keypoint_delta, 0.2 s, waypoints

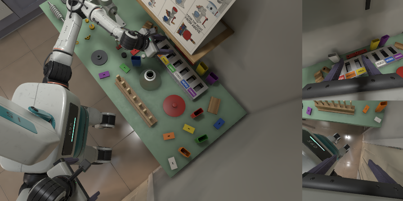R -232 735 -105, 0 100 0, 59 0 -80, 128. L 81 907 504, 67 68 30, 41 0 -91, 72. Camera 1063, 0 97 23, 100 0 0

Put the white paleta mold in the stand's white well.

R500500500500500500500500500 L508514544512484519502483514
